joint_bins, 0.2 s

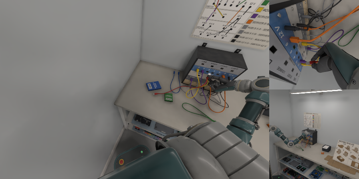R joints -16 37 72 89 77 -94 126, 321 -626 181, 99 16 -5, -6 6 -100, 0, tips 7 38 124, 16 54 126, 7 45 63, -10 43 56, -22 42 51. Torso joints 721. Base. Camera 117 -33 632, 54 -21 -82, -37 -93 0

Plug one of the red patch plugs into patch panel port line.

131 129 119 117 126 131 122 0 128 128 128 128 128 128 128 128 128 128 128 128 128 128 128 128 128 128 128
